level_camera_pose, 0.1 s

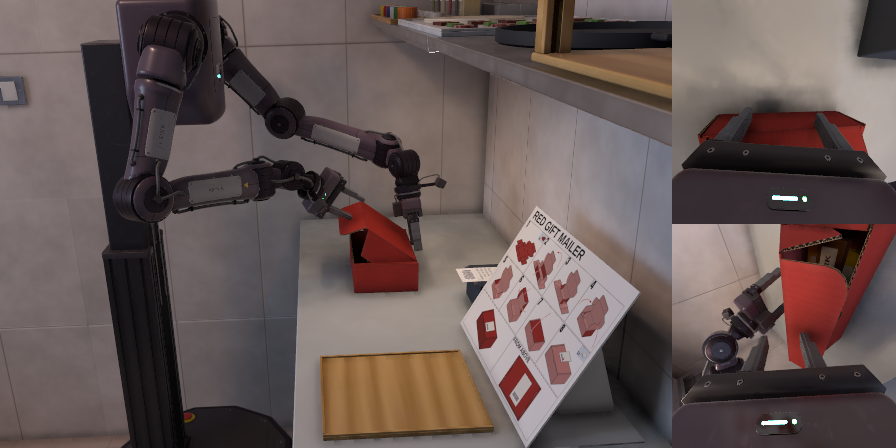R 29 492 1554, 73 52 44, -57 82 -2, 45. L 192 607 1592, 14 97 -21, -2 -21 -98, 91. Base. Camera 680, -1 33 95, 100 3 0
R507623638573552544443582498045 L548652648514597479498479402091 B500500500

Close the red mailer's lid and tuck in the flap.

R508625638573552543442582499045 L547654648514597479498479402091
